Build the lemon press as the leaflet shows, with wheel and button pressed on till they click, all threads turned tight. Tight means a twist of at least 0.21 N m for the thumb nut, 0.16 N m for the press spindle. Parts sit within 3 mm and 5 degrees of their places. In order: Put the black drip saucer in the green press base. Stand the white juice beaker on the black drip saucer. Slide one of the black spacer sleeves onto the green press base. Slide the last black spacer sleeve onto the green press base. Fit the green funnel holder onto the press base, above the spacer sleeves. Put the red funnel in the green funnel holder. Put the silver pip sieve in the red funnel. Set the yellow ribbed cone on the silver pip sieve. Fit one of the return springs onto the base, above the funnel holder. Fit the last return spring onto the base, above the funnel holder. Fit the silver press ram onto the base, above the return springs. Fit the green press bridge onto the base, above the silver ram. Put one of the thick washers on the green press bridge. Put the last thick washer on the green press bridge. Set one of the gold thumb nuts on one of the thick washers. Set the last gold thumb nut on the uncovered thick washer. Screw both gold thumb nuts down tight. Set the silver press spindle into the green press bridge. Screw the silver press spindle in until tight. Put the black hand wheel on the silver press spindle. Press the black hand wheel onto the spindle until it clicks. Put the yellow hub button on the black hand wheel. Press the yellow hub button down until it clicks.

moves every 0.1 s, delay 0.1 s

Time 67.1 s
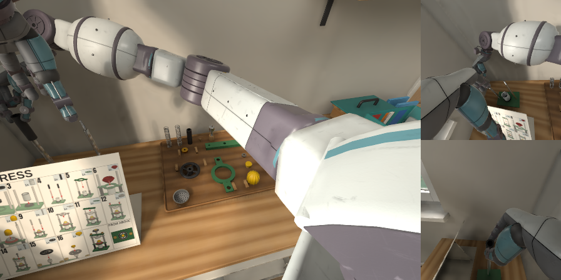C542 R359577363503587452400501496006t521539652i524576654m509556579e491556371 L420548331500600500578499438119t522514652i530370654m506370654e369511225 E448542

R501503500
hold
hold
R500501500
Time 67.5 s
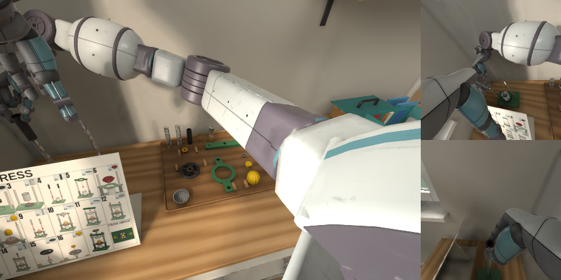C542 R359577363503587452400501496007t522539653i524576654m509556579e491556371 L420548331501600500578499438119t522514652i530370654m506370654e369511225 E448542

R500500500500501500500
R499500500
R498500500
hold
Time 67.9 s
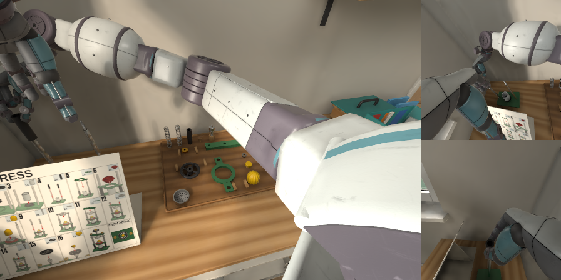C542 R359577363502587452400501497007t522539653i524576654m509556579e492556371 L420548331501600500578499438119t522514652i530370654m506370654e369511225 E448542

hold
hold
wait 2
R498499501
R496498502
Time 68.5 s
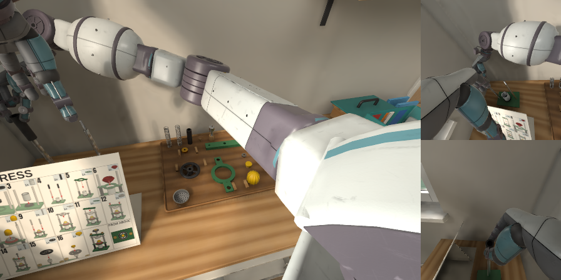C542 R359577363502587452400501497007t522539653i524576654m509556579e491556371 L420548331500600500578499438119t522514652i530370654m506370654e369511225 E448542

hold
R499499501
hold
R500500500501500500500
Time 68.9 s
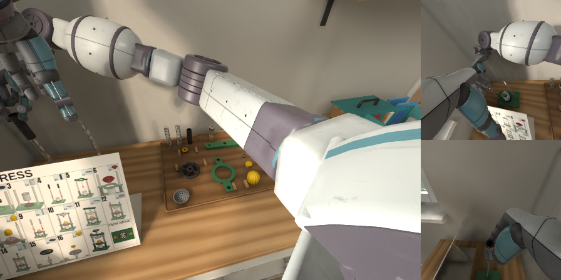C542 R358577363503587452400501497007t522539653i524576654m509556579e490556370 L420548331501600500578499438119t522514652i530370654m506370654e369511225 E448542

hold
hold
hold
R503499498
